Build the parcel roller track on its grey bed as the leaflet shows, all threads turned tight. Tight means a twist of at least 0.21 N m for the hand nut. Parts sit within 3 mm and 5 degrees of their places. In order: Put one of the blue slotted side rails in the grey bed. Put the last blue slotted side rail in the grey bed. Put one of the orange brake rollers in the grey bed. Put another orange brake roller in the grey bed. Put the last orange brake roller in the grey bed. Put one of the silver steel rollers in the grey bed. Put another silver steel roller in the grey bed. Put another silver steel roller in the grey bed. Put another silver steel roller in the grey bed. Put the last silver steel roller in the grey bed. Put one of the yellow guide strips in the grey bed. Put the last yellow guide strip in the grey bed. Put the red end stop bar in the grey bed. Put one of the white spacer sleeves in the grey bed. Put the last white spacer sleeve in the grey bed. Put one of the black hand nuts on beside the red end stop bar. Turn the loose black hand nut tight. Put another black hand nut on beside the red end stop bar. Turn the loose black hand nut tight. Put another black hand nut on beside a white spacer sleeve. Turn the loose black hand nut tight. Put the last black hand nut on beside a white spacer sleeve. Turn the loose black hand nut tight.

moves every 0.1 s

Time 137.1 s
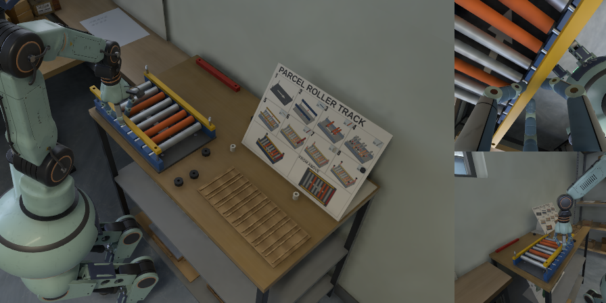C547 R417747514504600500426503433030t500485647i523514647m477514646e388635448

R500505500
R500505500
R500505500
R500505500
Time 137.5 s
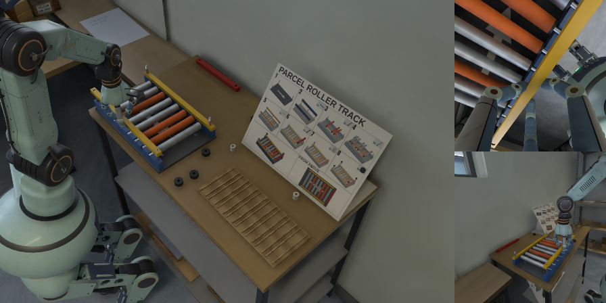C547 R417750514504600500426503433030t500485647i523514647m477514646e389635449

R500505500
R500504500
hold
hold
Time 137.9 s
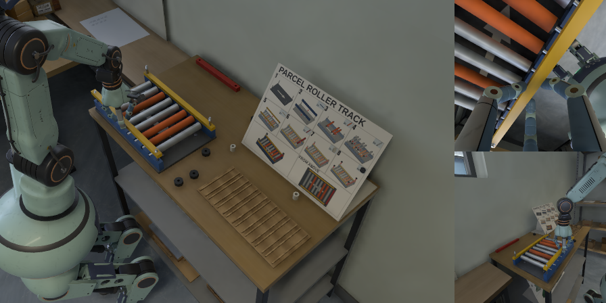C547 R417751514504600500426503433030t500485647i523514647m477514646e390635451

hold
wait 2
R500504500
R500509500
R500513500
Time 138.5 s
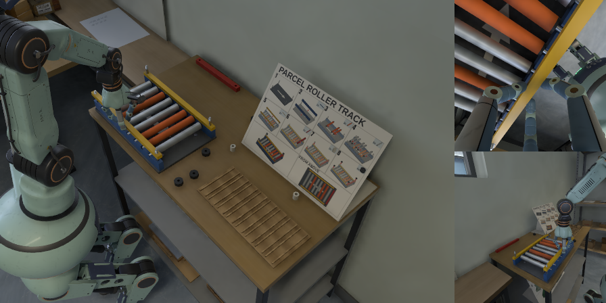C547 R417753514504600500426503433030t500485647i523514647m477514646e390635452

R500514500
R500511500
R500506500
R500503499
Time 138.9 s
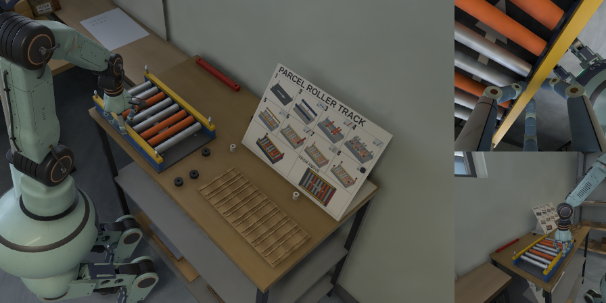C547 R417758515504600500426503433030t500485647i523514647m477514646e392636455

hold
hold
hold
Rt500506498i500499500m500499500
